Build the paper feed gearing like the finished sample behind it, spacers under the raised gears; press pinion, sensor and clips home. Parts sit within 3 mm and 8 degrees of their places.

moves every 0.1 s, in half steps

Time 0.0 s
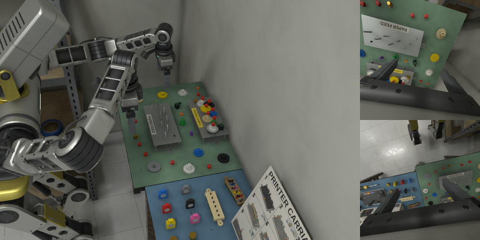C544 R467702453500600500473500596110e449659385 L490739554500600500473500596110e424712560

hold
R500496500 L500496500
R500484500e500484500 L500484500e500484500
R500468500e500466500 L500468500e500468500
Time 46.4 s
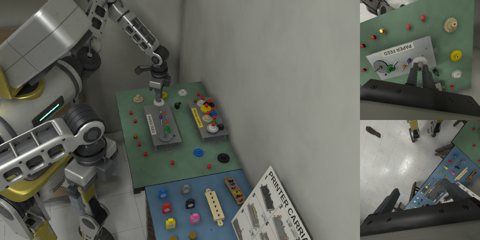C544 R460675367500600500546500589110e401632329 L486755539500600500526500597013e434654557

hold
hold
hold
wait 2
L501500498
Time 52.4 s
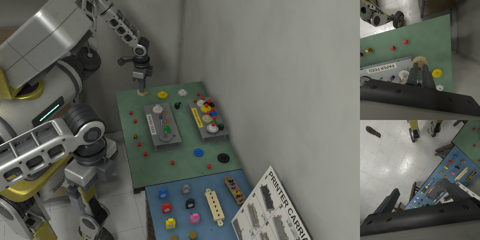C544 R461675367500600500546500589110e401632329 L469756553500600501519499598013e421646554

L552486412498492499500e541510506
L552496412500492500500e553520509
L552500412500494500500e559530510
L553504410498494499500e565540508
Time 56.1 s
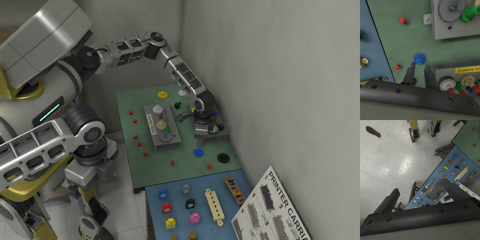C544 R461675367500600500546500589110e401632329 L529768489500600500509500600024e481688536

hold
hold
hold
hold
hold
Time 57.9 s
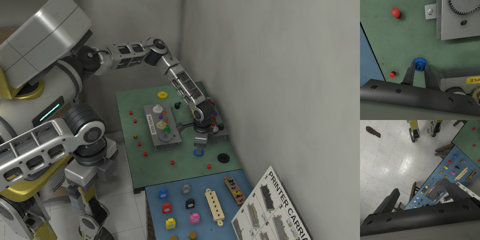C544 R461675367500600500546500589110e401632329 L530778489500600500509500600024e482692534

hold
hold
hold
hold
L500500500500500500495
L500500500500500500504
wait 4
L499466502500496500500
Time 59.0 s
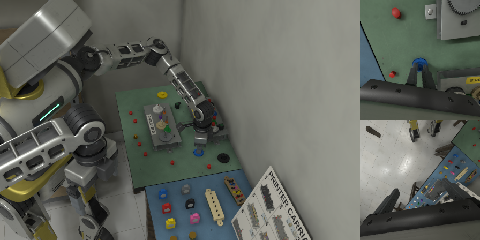C544 R461675367500600500546500589110e401632329 L530778489500600500509500600013e482692534

L496432505500494500500
L483414518500494500500
L464416534500492500500
L449432554500490500500
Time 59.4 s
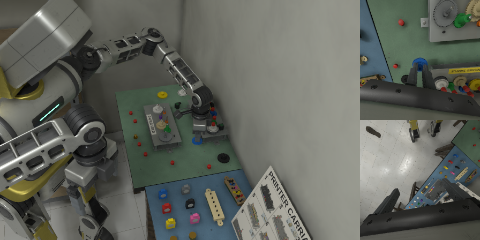C544 R461676367500600500546500589110e401632329 L526762493501600500504500600013e477684542

L437454566499492502500
L429478573501492503500
L424494575501492503500
L423500577500492500500e422444535
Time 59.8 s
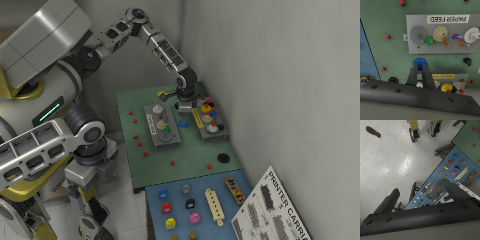C544 R461675367500600500546500589110e401632329 L511755508500600500497500600013e461671552

L427502577500492500500
L439508565500492500500
L454512547499494502500
L475508526
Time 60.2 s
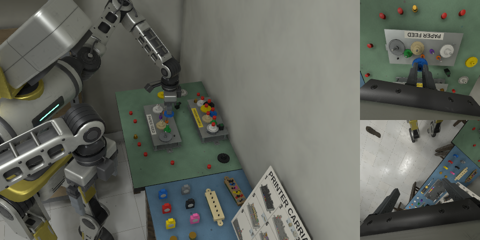C544 R460675367500600500546500589110e401632329 L497757522500600500492500600013e448661556

hold
hold
hold
L500500500
L500502500
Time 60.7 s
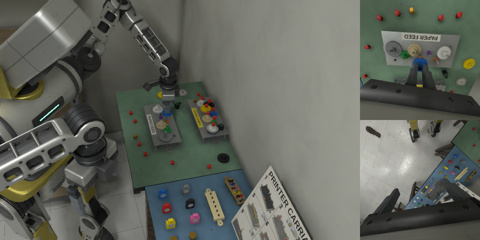C544 R461675367500600500546500589110e401632329 L496757523500600500492500600013e447660556

L500512500
L500522500
L500528500
L500530500
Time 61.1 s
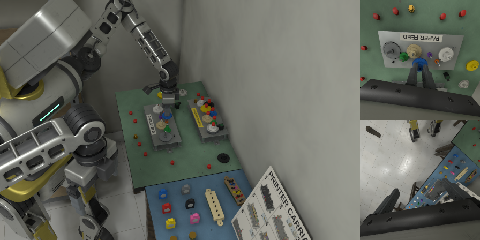C544 R461675367500600500546500589110e401632329 L496762523500600500492500600013e449662556

L500532500
L500532500
L500524500
L500512500501498498511
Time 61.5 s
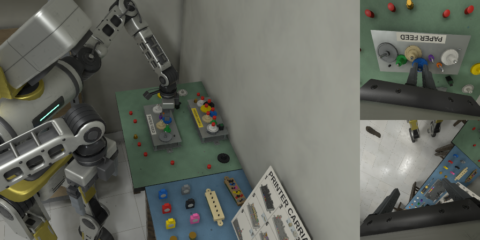C544 R461675367500600500546500589110e401632329 L496768523500600500491500600013e453664555

L500504500
L500500500500500500500
hold
hold
hold
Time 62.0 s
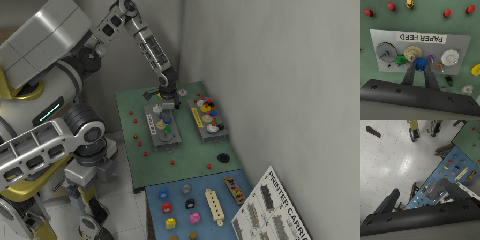C544 R461675367500600500546500589110e401632329 L496768523500600500491500600024e453665555

L500468500
L507442494
L538452476
L568480452
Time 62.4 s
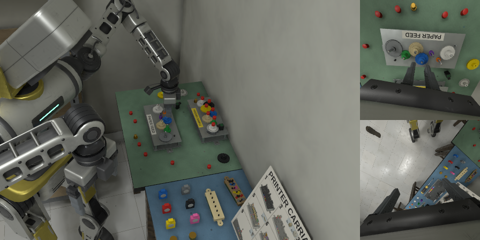C544 R460675367500600500546500589110e401632329 L499759521501600500491500600024e451663556

L585496440
L587500441
L587500441
L587500441
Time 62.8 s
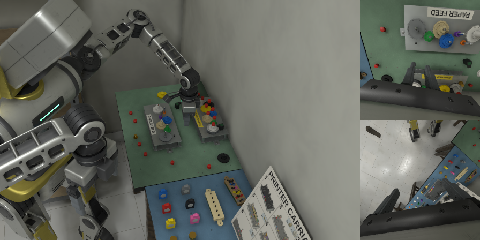C544 R460675367500600500546500589110e401632329 L518759508500600500491500600024e466676550

L587502441
L585502440e566540442
L585504440
L587510441
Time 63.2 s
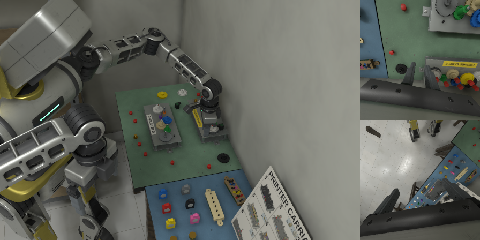C544 R460675367500600500546500589110e401632329 L537759495500600500491500600024e481685537

L583522444
L577532447
L555542462
L532548477
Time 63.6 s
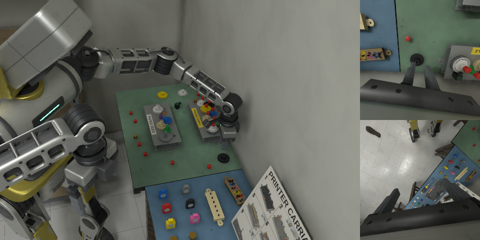C544 R461675367500600500546500589110e401632329 L553766484500600500491500600024e492693519

L514534493
hold
hold
hold
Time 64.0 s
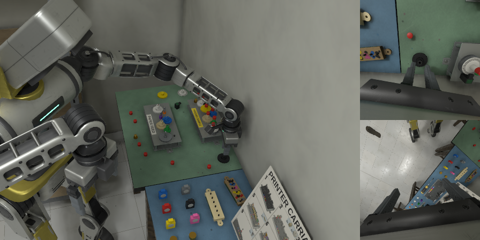C544 R460675367500600500546500589110e401632329 L555770483500600500491500600024e493695516

L500520500
L500538500
L500538500
L500526500
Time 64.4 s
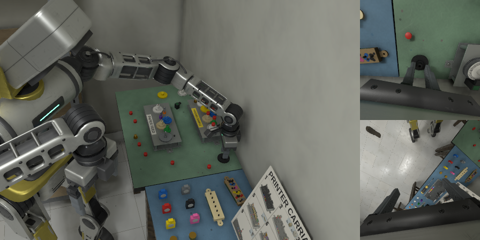C544 R461675367500600500546500589110e401633329 L555776483500600500491500600024e493698514

L500514500
L500508500
hold
hold
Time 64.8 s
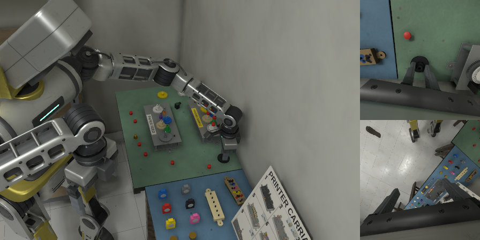C544 R461675367500600500546500589110e401633329 L555778483500600500491500600024e493699513

L500500500500500500485
hold
hold
hold
L500500500500500500495
L500500500500500500504
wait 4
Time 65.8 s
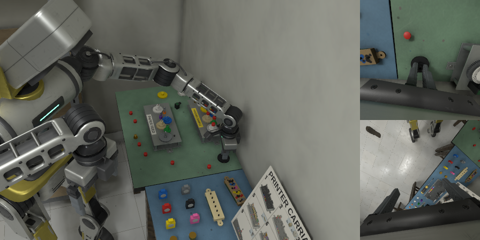C544 R461675367500600500546500589110e401633329 L555778483500600500491500600013e493699513

L497468501500510500500
L494434504500522500500
L481416518500528500500
L463418532499530502500e478452567
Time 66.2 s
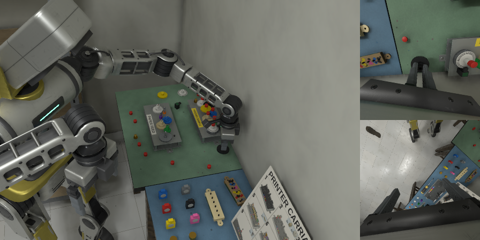C544 R461676367500600500546500589110e401633329 L552764486501600500507500600013e492694520

L445434547499532502500
L433454559500534500500
L425474567500534500500
L422488570501534503500
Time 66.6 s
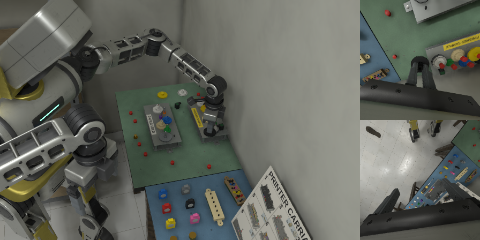C544 R460675367500600500546500589110e401633329 L537755499501600500532500595013e481684537

L420496569501532503500
L420500569499532502500
L419500571499534502500
L421500571500534500500
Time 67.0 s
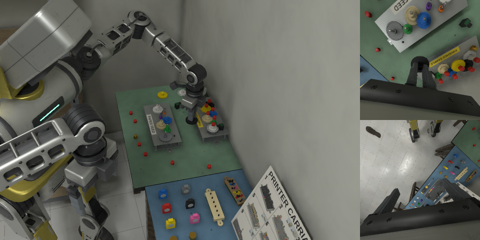C544 R461675367500600500546500589110e401633329 L519755514500600500555500583013e465675550

L422500570500532500500
L420502569499532502500
L422504570500532500500e430452518
L423504566500532500500e430458514
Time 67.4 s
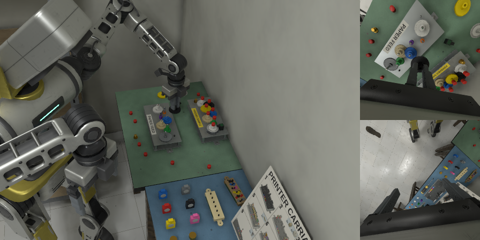C544 R461675367500600500546500589110e401632329 L502756529501600500574500568013e449663556

L435506556502528501500
L451510544502522501500
L476508524
L492504507
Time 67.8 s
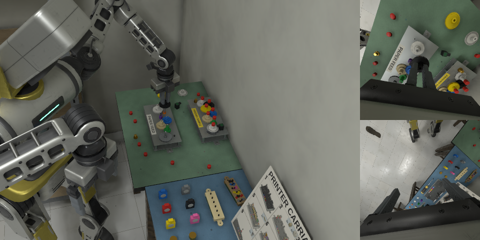C544 R460675367500600500546500589110e401632329 L493757536501600500582499558013e440657557

hold
L500500500
L500500500
L500510500
L500520500500502500500
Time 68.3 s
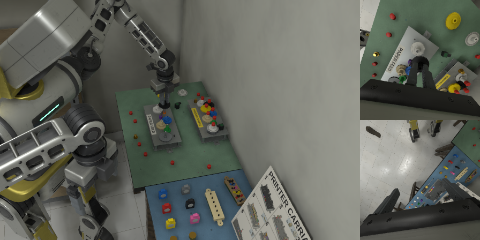C544 R460675367500600500546500589110e401632329 L493759536500600500582500558013e441657557

L500528500
L500532500
L500534500
L500532500
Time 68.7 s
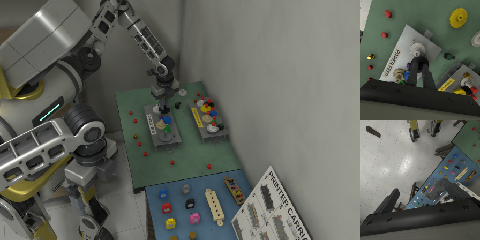C544 R461675367500600500546500589110e401632329 L493766536500600500582500557013e445660557

L502522501
L500512500500500500511
hold
hold
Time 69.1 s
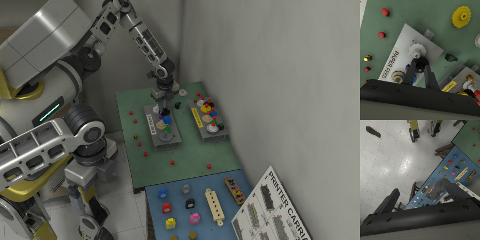C544 R461675367500600500546500589110e401632329 L493768536500600500582500557024e447661556

hold
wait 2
L501466503
L506440511500504500500
L519452544500514500500e472492505
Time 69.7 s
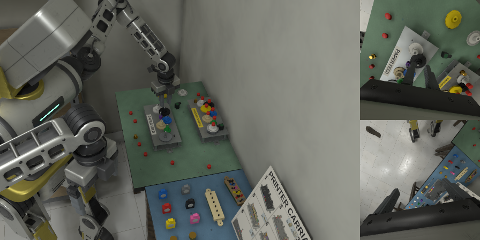C544 R460675367500600500546500589110e401632329 L494760538500600500584499555024e443658557

L536482580499524502500
L544498600499528502500
L544502600500530500500
L545502598500530500500
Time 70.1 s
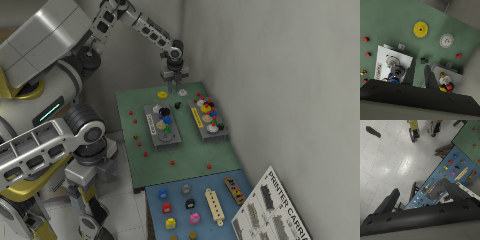C544 R461675367500600500546500589110e401632329 L503759559500600500593500536024e444661557

L544508600500530500500
L542524596501530498500
L539540588501530498500
L526550563503526499500
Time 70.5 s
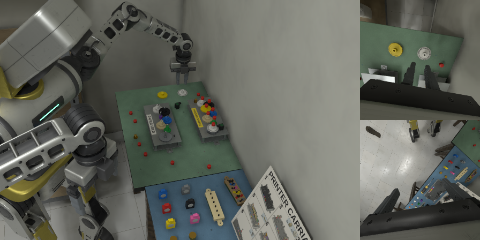C544 R461675367500600500546500589110e401632329 L512765579500600499599500516024e455670555

L515554534503520499500
L506536516
hold
hold
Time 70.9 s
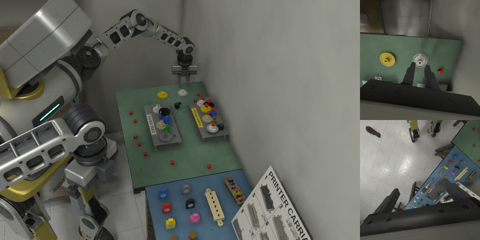C544 R461675367500600500546500589110e401632329 L513771582500600500600500509024e462675552

hold
L500520500500502500500
L501540498
L501540498
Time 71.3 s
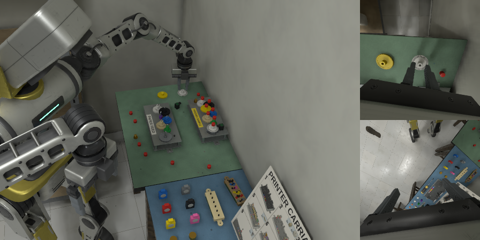C544 R461675367500600500546500589110e401632329 L513777582500600500600500508024e464677551

L502528501
L499518502
L500510500
hold
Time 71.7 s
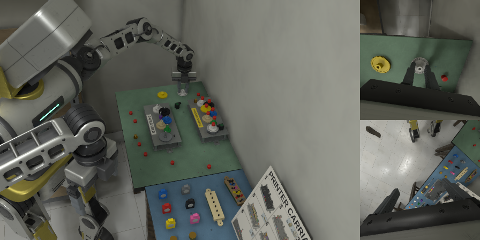C544 R461675367500600500546500589110e401632329 L513780582500600500600500508024e467680549

hold
L500500500500500500485
hold
hold
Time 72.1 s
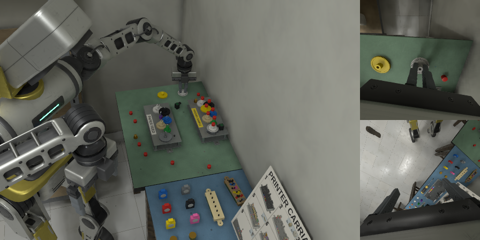C544 R461675367500600500546500589110e401632329 L513780582500600500600500508013e467680549

hold
hold
L498500499500500500495
L498500499500500500504
L500500500
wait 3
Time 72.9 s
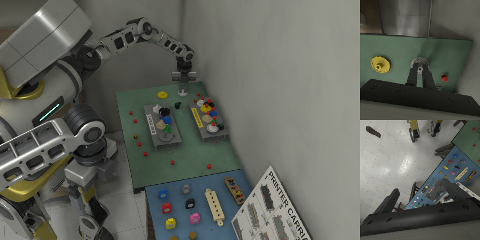C544 R461675367500600500546500589110e401632329 L513780582500600500600500508013e467680549

L499468497500504500500
L497434492500510500500
L493416472500514500500
L489418451500516500500
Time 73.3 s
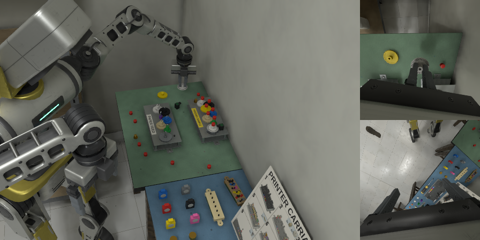C544 R460675367500600500546500589110e401632329 L512766577500600500600500500013e458673554

L486434430500516500500
L481454412499516502500e445470514
L478474400499516502500e463482509
L478488395498518499500
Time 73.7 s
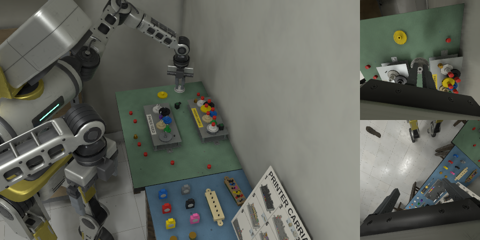C544 R460675367500600500546500589110e401632329 L508757558500600501599500488013e447665557

L476498394498518499500
L474502393499516502500
L476502394499516502500
L476502394499516502500
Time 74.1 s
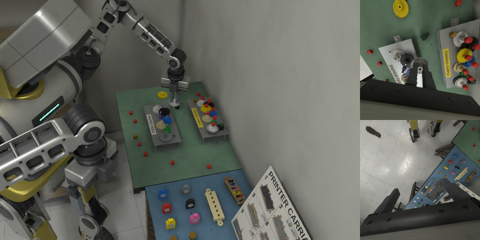C544 R461675367500600500546500589110e401632329 L503757535500600501597500476013e446663557

L476500394499516502500
L478500395498518499500
L477504397498518499500
L478506400500516500500
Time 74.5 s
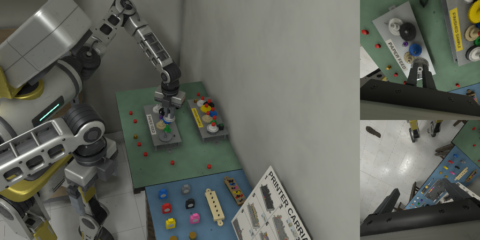C544 R460675367500600500546500589110e401632329 L498758512501600500593500463013e451666556

L480508414499512502500
L486510434499510502500
L492508465
L496502489
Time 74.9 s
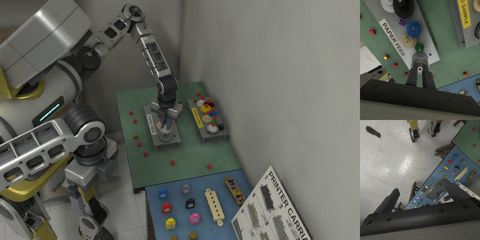C544 R461675367500600500546500589110e401632329 L495759501500600500591500458013e459671553

L498500499
L500500500
L500502500
L500510500
L500522500
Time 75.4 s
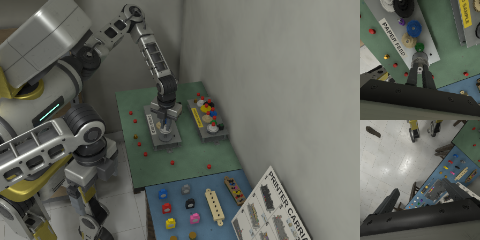C544 R461675367500600500546500589110e401632329 L495760501500600500591500458013e460671553

L500536500
L501546503
L500534500500502500500
L500516500501502498511
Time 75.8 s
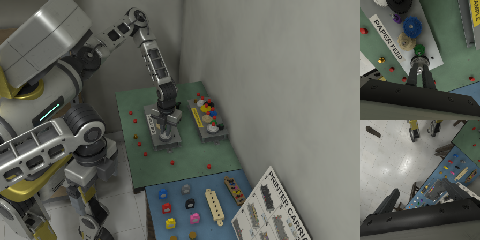C544 R461675367500600500546500589110e401632329 L495768501500600500591500458013e463674552

hold
hold
hold
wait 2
L501468503
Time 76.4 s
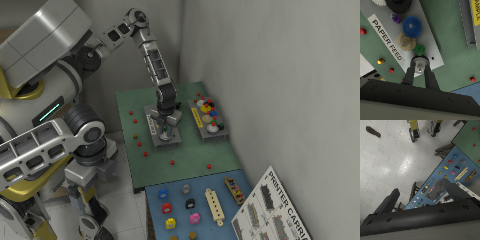C544 R461675367500600500546500589110e401632329 L495768501500600500590500457024e463674552

L500440513
L494452550e446468521
L492480589e432464524
L492496609
